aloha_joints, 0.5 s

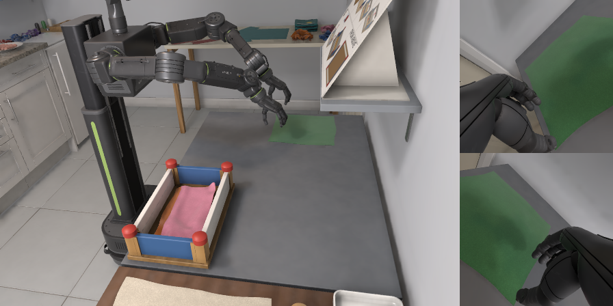R joints 99 20 -120 72 69 -45 69, 676 -100 72, 1 0 -100, 100 1 1, 46, tips 12 10 105, 18 68 105, 3 69 105, -10 69 102, -23 71 92. L joints 98 20 -120 73 67 -47 71, 674 95 72, 2 0 -100, -100 -1 -2, 46, tips 12 -10 105, 18 -69 105, 3 -69 105, -11 -69 102, -23 -71 91. Torso joints 644. Base. Camera 825 -1351 713, -22 82 -52, 97 22 -7
[1.717, 0.343, -2.087, 1.272, 1.173, -0.818, 1.232, 0.57, 0.012, -0.010, 0.105, 0.018, -0.069, 0.105, 0.003, -0.069, 0.105, -0.011, -0.069, 0.102, -0.023, -0.071, 0.091, 1.724, 0.350, -2.101, 1.264, 1.202, -0.794, 1.198, 0.57, 0.012, 0.010, 0.105, 0.018, 0.068, 0.105, 0.003, 0.069, 0.105, -0.010, 0.069, 0.102, -0.023, 0.071, 0.092, 0.644, 0.000, 0.000, 0.000]

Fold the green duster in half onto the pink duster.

[1.682, 0.314, -2.125, 1.217, 1.166, -0.765, 1.244, 0.57, 0.012, -0.010, 0.105, 0.018, -0.069, 0.105, 0.003, -0.069, 0.105, -0.011, -0.069, 0.102, -0.023, -0.071, 0.091, 1.681, 0.329, -2.118, 1.235, 1.154, -0.765, 1.234, 0.58, 0.012, 0.010, 0.105, 0.018, 0.069, 0.105, 0.004, 0.069, 0.105, -0.010, 0.069, 0.102, -0.023, 0.071, 0.091, 0.643, 0.000, 0.000, 0.000]
